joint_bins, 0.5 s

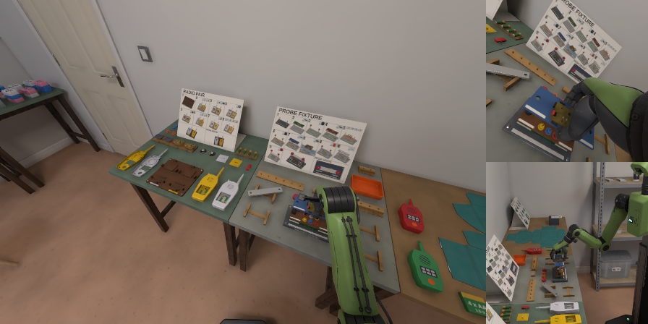R joints 11 15 117 -95 24, 506 -259 122, 0 -1 -100, 93 -38 0, 53, tips 15 13 124, 23 81 125, 6 81 125, -10 42 56. Torso joints 719. Base. Camera 133 2 699, 73 2 -69, 2 -100 0

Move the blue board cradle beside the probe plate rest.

130 128 128 126 127 103 128 128 128 128 128 128 128 128 128 128 128 128 128 129 128 127
